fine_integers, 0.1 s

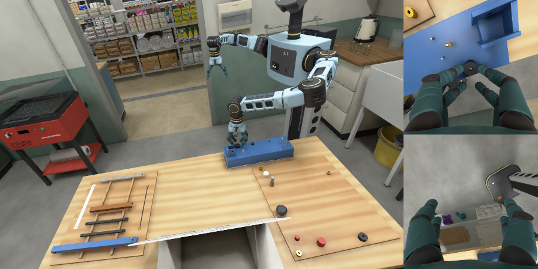R 362 -341 239, 0 0 -100, -87 50 0, 112, tips 19 -66 131, 19 66 131, -19 66 131, -19 -66 131. L 521 183 82, 0 0 -100, 80 -60 0, 21, tips 19 18 131, 19 -19 131, -19 -15 130, -19 16 130. Base. Camera 925 904 770, -23 -77 -60, -91 39 -14
36173,-34094,23900,15707,-27176,-57,11170,1857,-6586,13115,1857,6574,13119,-1857,6569,13122,-1857,-6571,13121,52065,18321,8165,28077,14038,-1,2063,1896,1827,13113,1857,-1856,13122,-1857,-1527,13034,-1857,1600,13038,0,0,0

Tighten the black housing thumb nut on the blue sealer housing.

36189,-34091,23894,15702,-27171,-40,11170,1857,-6583,13117,1857,6567,13123,-1857,6567,13123,-1857,-6567,13123,51385,19439,8117,31223,3317,-28,431,1896,1327,12913,1857,-956,12822,-1857,-1027,12834,-1857,1000,12838,-2,3,-1
